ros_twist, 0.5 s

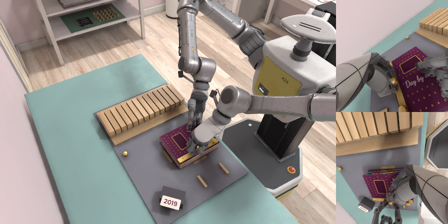R 578 29 84, 62 76 -18, -12 -14 -98, 0, tips 17 39 134, 17 63 135, 6 47 80, -11 43 71. L 593 122 70, -1 -2 -100, -99 -15 1, 26, tips 15 -30 134, 25 -72 135, 7 -71 135, -11 -43 71. Base. Camera 935 540 853, -30 -59 -75, -89 45 1

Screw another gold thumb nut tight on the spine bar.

right_twist: {linear: {x: 0.000, y: -0.002, z: 0.000}, angular: {x: 0.00, y: 0.00, z: 0.00}}
right_gripper: {position: 0.001}
right_thumb: {thumb_x: 0.000, thumb_y: 0.000, thumb_z: 0.000}
right_index: {index_x: 0.000, index_y: 0.000, index_z: 0.000}
right_middle: {middle_x: 0.000, middle_y: 0.000, middle_z: 0.000}
right_ring: {ring_x: 0.000, ring_y: 0.000, ring_z: 0.000}
left_twist: {linear: {x: -0.002, y: 0.004, z: 0.000}, angular: {x: 0.00, y: -0.01, z: 2.10}}
left_gripper: {position: 0.026}
left_thumb: {thumb_x: 0.000, thumb_y: 0.000, thumb_z: 0.000}
left_index: {index_x: 0.000, index_y: 0.000, index_z: 0.000}
left_middle: {middle_x: 0.000, middle_y: 0.000, middle_z: 0.000}
left_ring: {ring_x: 0.000, ring_y: 0.000, ring_z: 0.000}
cmd_vel: {linear: {x: 0.000, y: 0.000}, angular: {z: 0.000}}
